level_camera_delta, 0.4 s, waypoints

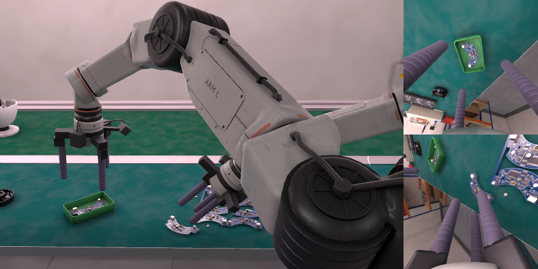R -31 552 869, -70 71 12, 51 37 78, 41. L -288 507 969, -8 100 3, 60 7 -79, 116. Camera 616, 0 38 92, 100 1 0

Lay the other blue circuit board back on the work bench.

R522446496500500500559 L500500501501500500501
